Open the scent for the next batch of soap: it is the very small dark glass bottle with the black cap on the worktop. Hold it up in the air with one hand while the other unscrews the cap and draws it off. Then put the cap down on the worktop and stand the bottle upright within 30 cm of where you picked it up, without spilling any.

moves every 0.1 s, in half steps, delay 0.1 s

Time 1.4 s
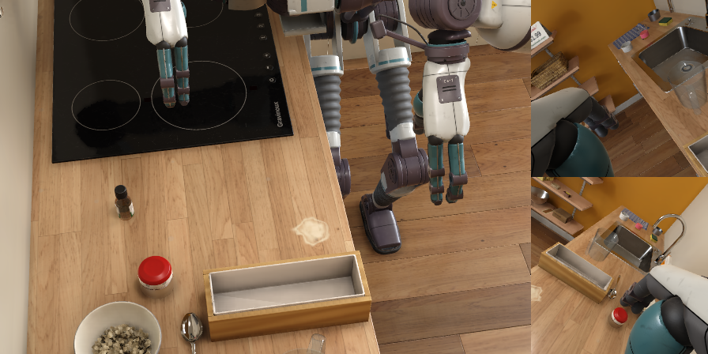C551 R457775534500600499513499401119t521486652i530630654m506630655e393791627 L564772476500600500486500599119t522514652i530370654m506370654e661756545

hold
Li499500500m500502500
Li497500500m500524498
Li494500500m500553482
Li493500499m502567454
Lm503550448
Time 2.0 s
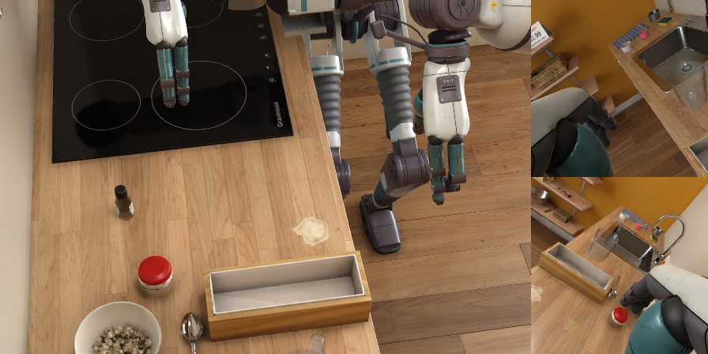C551 R457775534500600499513499401119t521486652i530630654m506630655e393791627 L564772476500600500486500599103t521514652i526371653m506409646e661756545

Lm502523462
Lm501506484
Lm500502492
Lm500501494
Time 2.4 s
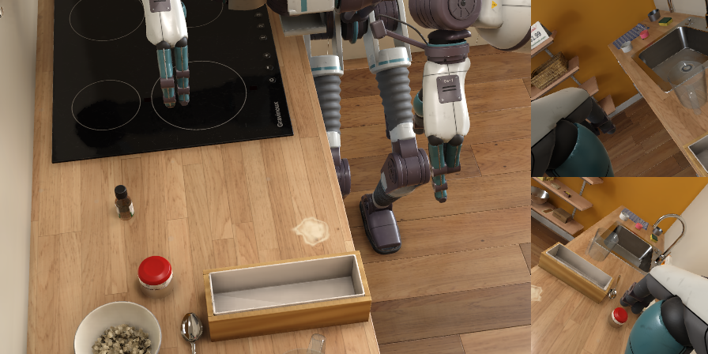C551 R457775534500600499513499401119t521486652i530630654m506630655e393791627 L564772476500600500486500599083t522514652i522374654m508445598e661756545

hold
R501502496
R502506490500502496500
R504512482498506493500e501492513
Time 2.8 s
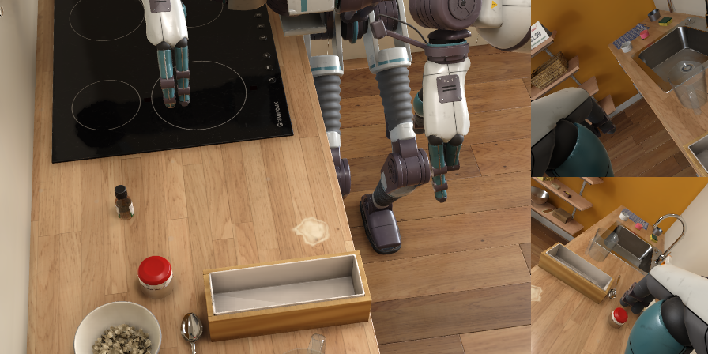C551 R458776533501600499513499401119t521486652i530630654m506630655e393791627 L564772476500600500486500599083t522514652i522374654m508446593e661756545

R505516476497508490500e502488518
R507520470497508490500e501486520
R505524463496510488500e504480525
R505530459497514486500e503482527
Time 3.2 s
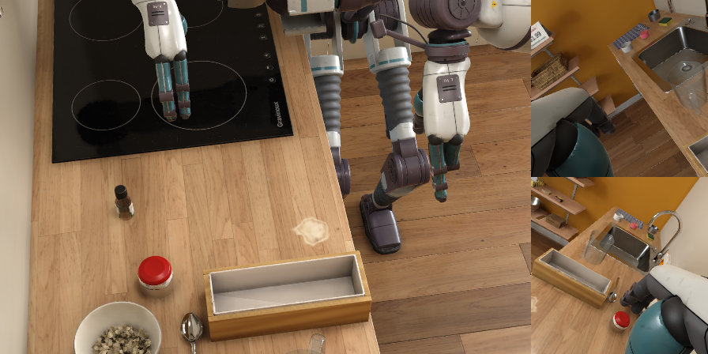C551 R459780526508600497506497400119t521486652i530630654m506630655e393788631 L564772476500600500486500599083t522514652i522374654m508446593e661756545

R504534455495516483500e504478529
R501538451494516481500e504476536
R498542452493518478500e506472541
R494546453492520476500e508472541
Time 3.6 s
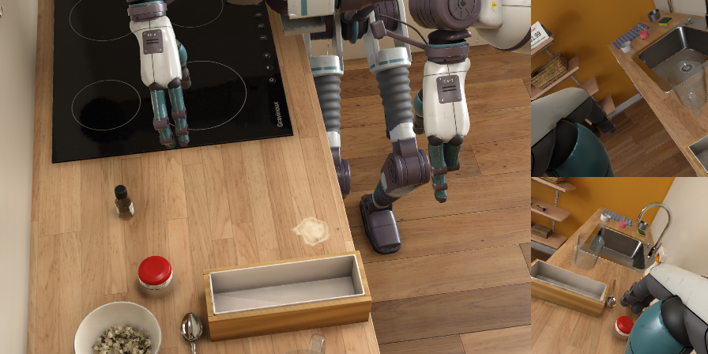C551 R460788516521598493494494400119t521486652i530630654m506630655e394783636 L564772476500600500486500599083t522514652i522374654m508446593e661756545

R490550453490522475500e510470542
R483554453490522475500e512466543
R477556457491522473500e514462543
R473556464490524471500e518460545
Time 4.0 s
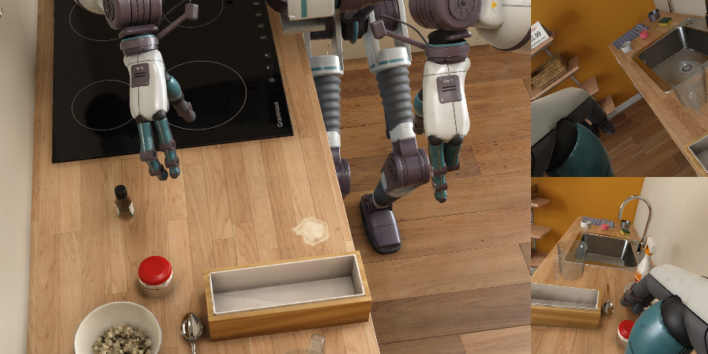C551 R457799506536592483478491403119t521486652i530630654m506630655e396777644 L564772476500600500486500599083t522514652i522374654m508446593e661756545

R466554470489524472500e519454546
R461554479489524472500e521454542
R456552486488524470500e523454543
R453550495488524470500e524456539
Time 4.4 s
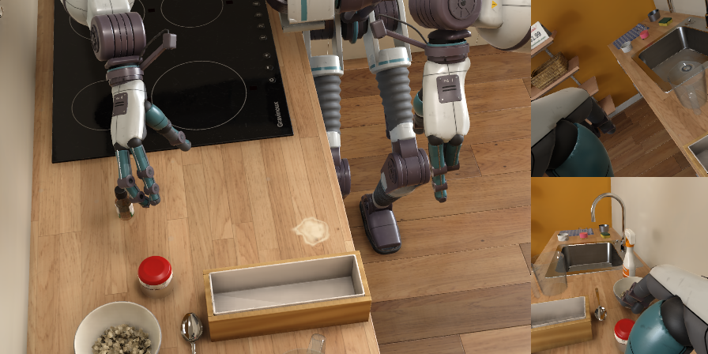C551 R451808501549582471462490408119t521486652i530630654m506630655e399770650 L564772476500600500486500599083t522514652i522374654m508446593e661756545

R447544504487524472500e528448538
R445538511487524472500e530448535
R444534520486522474500e529452530
R445528529488520474500e530452528
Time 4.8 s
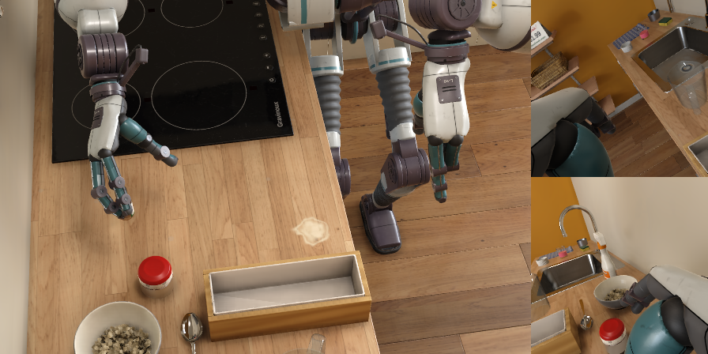C551 R439817502560565453444492418119t521486652i530630654m506630655e406758659 L564772476500600500486500599083t522514652i522374654m508446593e661756545

R444522535488518474500e535450526
R445516539487518476500e534450523
R450510543487516478500e534454519
R454504545486514480500e530458517
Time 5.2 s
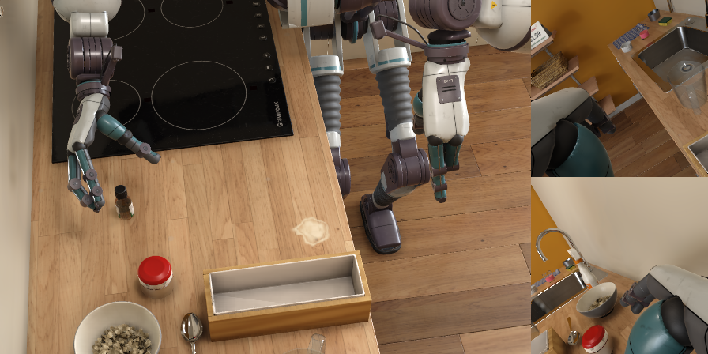C551 R428820510563549440433495426119t521486652i530630654m506630655e413748664 L564772476500600500486500599083t522514652i522374654m508446593e661756545

R455500545488512481500e529462515
R460498545489510483500e527466512
R465496543491510484500e526470510
R470494540490508486500e523474508
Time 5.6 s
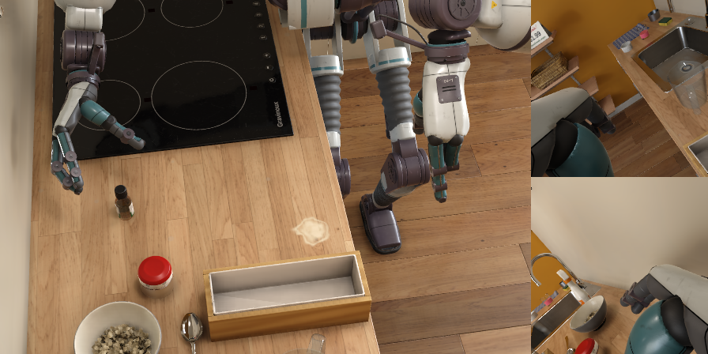C551 R421819518563536432427498431119t521486652i530630654m506630655e417743667 L564772476500600500486500599083t522514652i522374654m508446593e661756545

R475494538492506488500e521476508
R480494531493506491500e518480504
R485492524494504493500e514484503
R489494517496502494500e510490502
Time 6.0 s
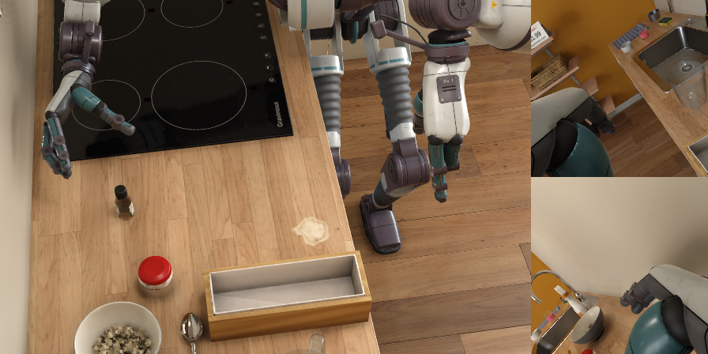C551 R416817526562526426424499435119t521486652i530630654m506630655e423737669 L564772476500600500486500599083t522514652i522374654m508446593e661756545

R493498512e506494502
R498500506499500497500e502496501
R499500502
hold
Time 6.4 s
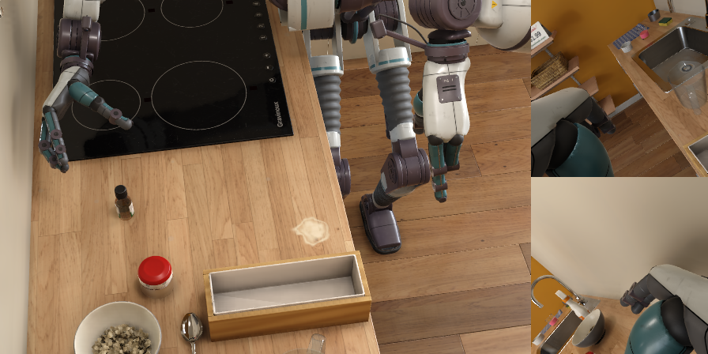C551 R415817528562524426423500436119t521486652i530630654m506630655e423736669 L564772476500600500486500599083t522514652i522374654m508446593e661756545

hold
Li499501500
R500508500t500503501i500497501m500496500 L494502500500502506500t500497501i499504500
R500516500t500507501i500493501m500493500 L487504500501504513500t500493501i500507500
R501522498t500510501i500490501m500490500 L481510499502506518500t500490501i500507499
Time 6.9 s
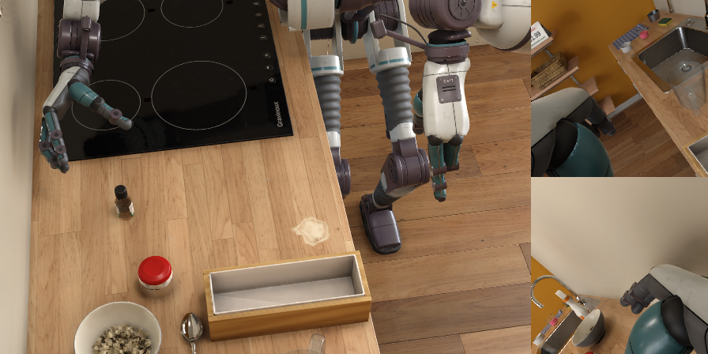C551 R415817528563524426423500436119t521487652i530629654m506630654e423736669 L563772476498600500486500599080t522513652i521379655m508446593e661757545

R501526498t500511500i500489500m500489500 L475512497502508522500t500489501i500507499
R500532500t500504500m500496500 L471514498503510527500t500490500i500507499
R500534500t500510501i500495501m500497500 L467514496503512531500t500489500i500508500
R500534500t500502500i500500499m500499500 L465518498505512534500t500489500i500510500
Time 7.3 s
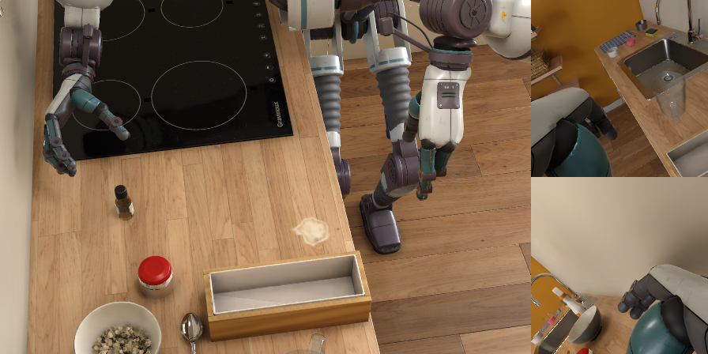C551 R415824527563524426423500436098t522498653i530616655m506618654e419740666 L557775476481598502494496600061t522499653i522389655m508446593e665767542

R500536500t500504500i500498500m500495500 L463518497504512536500t500489500i500511500e522554491
R500534500t500511500i500492500 L463518497504512536500t500489500i500511500e521560491
R500532500t499500500i500499500m500499500 L465518498504512536500t500490500i500511500e517564489
R500530500t500501500i500499500m500499500 L463520497504512536500t500490500i500505500
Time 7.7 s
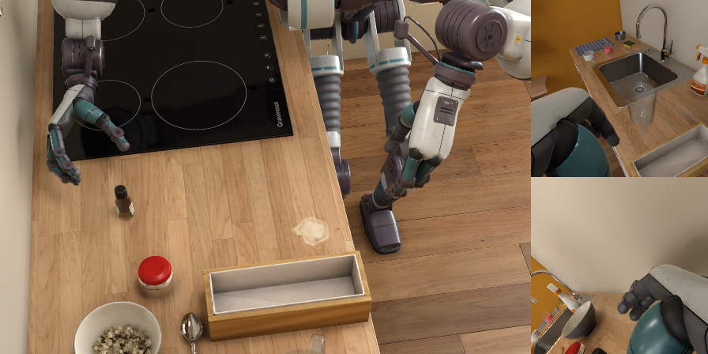C551 R415830527563524426423500436089t522504653i530613655m506615654e416743665 L549778476460592507503493600044t522487653i522401655m508446593e667775541

R500528500t500495500i500503500 L463518495502512535500t500502500i500501500
R500524500 L463518497502512535500t500493499i501510499m500500498
R500522500i500501500 L463518497504512536500t500501500i500502500m500499500
R500518500 L463522497504512536500t500496500
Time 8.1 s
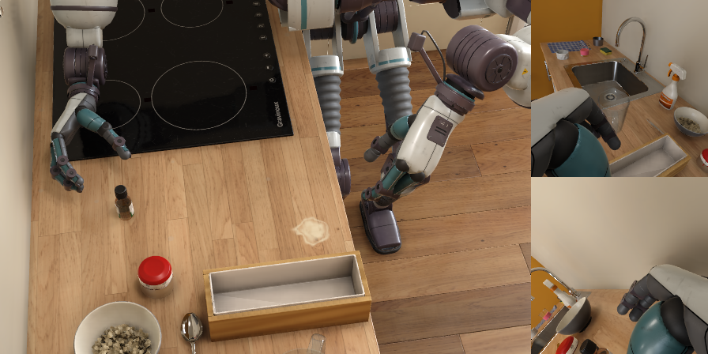C551 R415837527563524426423500436089t521504654i530613655m506614654e413747662 L539781476438577515515493599031t522480653i522410654m508446592e669794538

R500516500 L461522496504512536500t500495500i500503500m500500501
L460524498505512534500t500497500i500499500
R500504500 L460526498505510534500
L461526501503510531500e490578498
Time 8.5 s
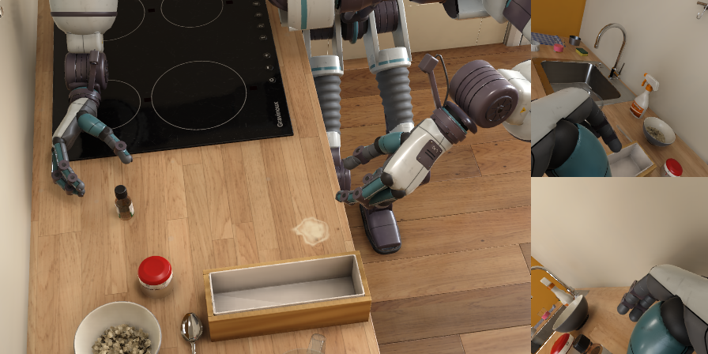C551 R415839527563524426423500436090t521503654i530613655m506614654e412749661 L531785475425562522524494597027t522476653i522411655m508446593e668807536

L465528502502510529500e487570500
L467528503502508524500
L469532503502506522500
L472530507502506518500
